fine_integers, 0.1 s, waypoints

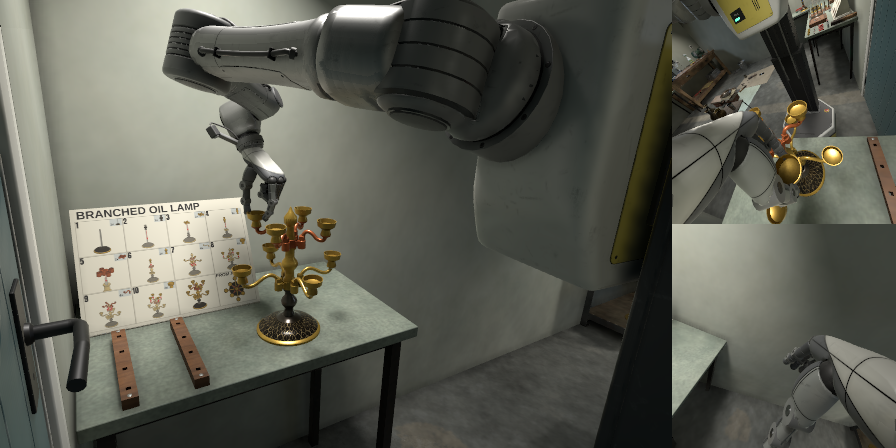R 564 -321 468, 2 7 -100, 99 -13 1, 104, tips 9 -10 133, 25 112 135, 7 113 135, -11 113 131. L 654 259 288, 2 17 -99, 79 60 12, 25, tips 14 -20 134, 16 -74 135, 7 -49 68, -11 -47 60. Base. Camera -258 509 543, 86 -43 -28, -43 -90 5
56412,-32061,46813,-23334,-20396,-1039,10370,876,-1000,13306,2488,11226,13491,651,11269,13534,-1136,11310,13134,65383,25888,28794,-13544,-27579,-2488,2512,1355,-1982,13373,1599,-7364,13529,730,-4862,6760,-1063,-4666,6042,0,0,0

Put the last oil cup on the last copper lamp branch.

56440,-32067,46799,-23335,-20398,-1045,10370,877,-993,13308,2491,11221,13493,655,11266,13535,-1140,11305,13136,65385,25903,28774,-13545,-27582,-2502,1078,1305,-2330,13323,1650,-7012,13478,732,-4823,6786,-1061,-4599,6076,-11,18,0
